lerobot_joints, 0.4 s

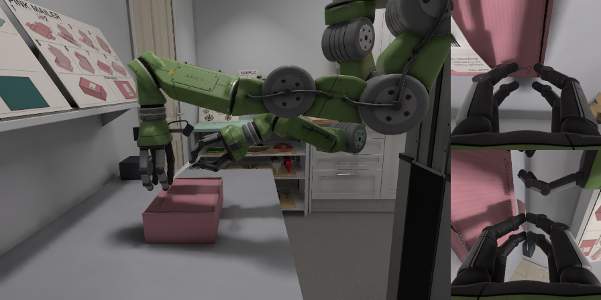R joints -40 -34 48 99 -20 -72 60, 523 -14 1025, 91 2 -42, 42 1 91, 0, tips 18 -6 145, 18 6 147, -18 8 146, -18 -4 146. L joints -12 18 69 19 50 -135 -26, 594 90 1000, -1 0 -100, -2 100 0, 24, tips 19 20 147, 18 -20 147, -18 -19 146, -18 20 147. Torso joints 750. Base. Camera 376 718 1215, 9 -97 -22, -100 -8 -4
{"right_j1.pos": -39.8, "right_j2.pos": -33.9, "right_j3.pos": 48.2, "right_j4.pos": 99.1, "right_j5.pos": -20.3, "right_j6.pos": -71.5, "right_j7.pos": 60.4, "right_grip.pos": 0, "right_thumb_x.pos": 18.1, "right_thumb_y.pos": -5.6, "right_thumb_z.pos": 145.5, "right_index_x.pos": 18.4, "right_index_y.pos": 6.2, "right_index_z.pos": 146.6, "right_middle_x.pos": -18.4, "right_middle_y.pos": 7.6, "right_middle_z.pos": 145.9, "right_ring_x.pos": -18.4, "right_ring_y.pos": -4.2, "right_ring_z.pos": 145.7, "left_j1.pos": -11.8, "left_j2.pos": 17.9, "left_j3.pos": 69.0, "left_j4.pos": 19.2, "left_j5.pos": 50.5, "left_j6.pos": -135.1, "left_j7.pos": -26.5, "left_grip.pos": 19, "left_thumb_x.pos": 18.5, "left_thumb_y.pos": 19.8, "left_thumb_z.pos": 146.8, "left_index_x.pos": 18.4, "left_index_y.pos": -19.9, "left_index_z.pos": 146.6, "left_middle_x.pos": -18.4, "left_middle_y.pos": -19.5, "left_middle_z.pos": 146.3, "left_ring_x.pos": -18.4, "left_ring_y.pos": 19.6, "left_ring_z.pos": 146.5, "t1.pos": 750.4, "forward.pos": 0.0, "left.pos": 0.0, "turn_left.pos": 0.0}

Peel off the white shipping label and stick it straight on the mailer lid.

{"right_j1.pos": -40.2, "right_j2.pos": -34.4, "right_j3.pos": 46.3, "right_j4.pos": 98.8, "right_j5.pos": -22.5, "right_j6.pos": -69.2, "right_j7.pos": 62.1, "right_grip.pos": 0, "right_thumb_x.pos": 18.1, "right_thumb_y.pos": 0.7, "right_thumb_z.pos": 142.6, "right_index_x.pos": 18.4, "right_index_y.pos": -6.6, "right_index_z.pos": 140.7, "right_middle_x.pos": -18.4, "right_middle_y.pos": -4.1, "right_middle_z.pos": 140.6, "right_ring_x.pos": -18.4, "right_ring_y.pos": 4.9, "right_ring_z.pos": 141.7, "left_j1.pos": -13.8, "left_j2.pos": 18.7, "left_j3.pos": 68.3, "left_j4.pos": 18.6, "left_j5.pos": 49.8, "left_j6.pos": -134.1, "left_j7.pos": -25.1, "left_grip.pos": 19, "left_thumb_x.pos": 18.5, "left_thumb_y.pos": 19.9, "left_thumb_z.pos": 146.9, "left_index_x.pos": 18.4, "left_index_y.pos": -20.1, "left_index_z.pos": 146.4, "left_middle_x.pos": -18.4, "left_middle_y.pos": -19.8, "left_middle_z.pos": 146.4, "left_ring_x.pos": -18.4, "left_ring_y.pos": 19.7, "left_ring_z.pos": 146.3, "t1.pos": 750.3, "forward.pos": 0.1, "left.pos": 0.0, "turn_left.pos": 0.0}
